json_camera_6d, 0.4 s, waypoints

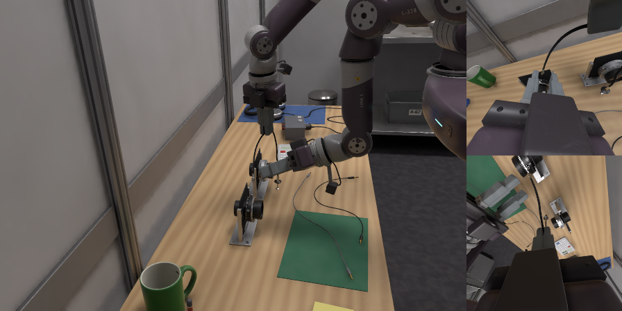R 86 -68 1051, 10 86 51, -83 -20 51, 3. L 85 39 1007, -86 34 37, 39 -1 92, 24. Base. Camera 632, -5 -90 -43
{"right": {"position": [0.086, -0.068, 1.051], "rotation": [-0.543, 0.474, -0.693, -0.833, -0.203, 0.514], "gripper": 0.003}, "left": {"position": [0.085, 0.039, 1.007], "rotation": [-0.312, -0.942, 0.124, 0.395, -0.010, 0.919], "gripper": 0.024}, "base": [0.000, 0.000, 0.000]}

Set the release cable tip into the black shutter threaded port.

{"right": {"position": [0.086, -0.068, 1.051], "rotation": [-0.543, 0.474, -0.693, -0.833, -0.204, 0.514], "gripper": 0.000}, "left": {"position": [0.085, 0.035, 1.022], "rotation": [-0.339, -0.940, -0.046, -0.054, -0.029, 0.998], "gripper": 0.024}, "base": [0.000, 0.000, 0.000]}
